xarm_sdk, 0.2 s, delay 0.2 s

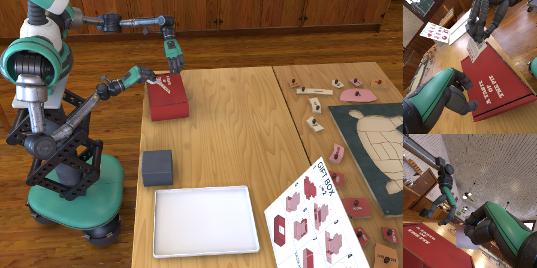R 464 -45 976, 83 29 -47, 44 16 88, 0, tips 16 39 122, 24 47 124, 5 50 125, -13 47 122, -27 49 110. L 555 74 932, 3 1 -100, -15 99 0, 36, tips 15 -21 125, 20 -72 125, 4 -72 126, -12 -73 121, -27 -75 109. Base. Camera 518 -1470 1892, 8 74 -66, 99 -12 -1
right.set_servo_cartesian([463.5, -45.1, 976.1, 117.9, 0.5, 109.7])
right.set_gripper_position(0)
right.move_thumb(15.7, 38.5, 122.4)
right.move_index(23.8, 47.3, 124.2)
right.move_middle(4.6, 50.1, 125.0)
right.move_ring(-12.5, 47.3, 121.6)
right.move_little(-27.1, 48.7, 109.6)
left.set_servo_cartesian([555.2, 74.2, 932.0, 179.7, 2.0, -171.6])
left.set_gripper_position(319)
left.move_thumb(14.6, -20.8, 124.7)
left.move_index(20.5, -71.7, 125.4)
left.move_middle(4.1, -72.0, 125.7)
left.move_ring(-12.1, -72.9, 121.3)
left.move_little(-27.2, -75.1, 109.4)
base.move(0.0, 0.0, 0.0)

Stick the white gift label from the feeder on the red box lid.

right.set_servo_cartesian([490.4, -31.6, 973.7, 117.9, 0.6, 123.4])
right.move_thumb(19.2, 59.8, 113.3)
right.move_index(19.8, 34.7, 117.2)
right.move_middle(4.4, 40.2, 119.0)
right.move_ring(-12.5, 47.2, 121.6)
left.set_servo_cartesian([555.0, 74.3, 932.2, 179.7, 2.0, -171.6])
left.set_gripper_position(318)
left.move_thumb(14.7, -20.8, 124.8)
left.move_index(20.5, -71.9, 125.5)
left.move_little(-27.2, -75.0, 109.4)
base.move(0.1, 0.0, 0.0)
